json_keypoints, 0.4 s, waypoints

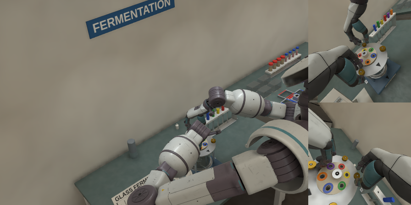R 672 -17 230, 1 0 -100, 88 48 1, 31, tips 21 32 153, 33 84 155, 9 84 155. L 556 104 220, 0 1 -100, -94 34 0, 31, tips 22 -33 153, 34 -84 155, 9 -84 154. Base. Camera -386 929 1378, 70 -46 -55, -61 -78 -12
{"right": {"points": [671.0, -17.1, 349.8, 649.7, -29.6, 229.6, 694.4, -5.1, 229.9], "thumb": [21.4, 32.4, 153.3], "index": [33.4, 83.7, 155.1], "middle": [8.9, 83.9, 154.6]}, "left": {"points": [555.3, 103.1, 340.0, 532.1, 112.4, 219.9, 579.7, 95.2, 220.1], "thumb": [21.8, -32.6, 153.2], "index": [33.6, -83.7, 154.9], "middle": [9.0, -83.5, 154.4]}, "base": [0.0, 0.0, 0.000]}

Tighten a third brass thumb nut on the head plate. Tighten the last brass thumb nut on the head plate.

{"right": {"points": [645.7, -22.4, 397.6, 631.7, -43.4, 277.7, 660.4, -2.3, 277.6], "thumb": [20.9, 32.3, 153.1], "index": [33.4, 83.6, 155.1], "middle": [9.0, 83.7, 154.5]}, "left": {"points": [555.1, 103.2, 340.0, 531.8, 112.5, 219.9, 579.6, 95.3, 220.1], "thumb": [21.6, -32.7, 153.2], "index": [33.6, -83.6, 154.9], "middle": [8.4, -83.9, 153.9]}}
